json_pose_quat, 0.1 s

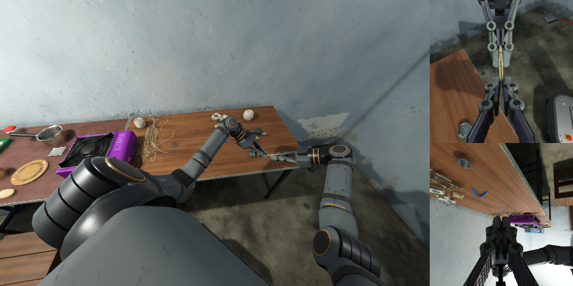R 584 51 206, -14 81 -57, -98 -21 -6, 1. L 574 100 196, 21 -80 -57, -97 -22 -6, 4. Camera 117 47 760, 51 39 -77, 60 -80 0
{"right": {"position": [0.584, 0.051, 0.206], "rotation": [0.308, -0.699, 0.546, 0.343], "gripper": 0.001}, "left": {"position": [0.574, 0.100, 0.196], "rotation": [0.271, 0.682, -0.565, 0.379], "gripper": 0.004}}

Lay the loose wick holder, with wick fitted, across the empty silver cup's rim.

{"right": {"position": [0.585, 0.051, 0.206], "gripper": 0.000}, "left": {"position": [0.574, 0.099, 0.197], "gripper": 0.000}}
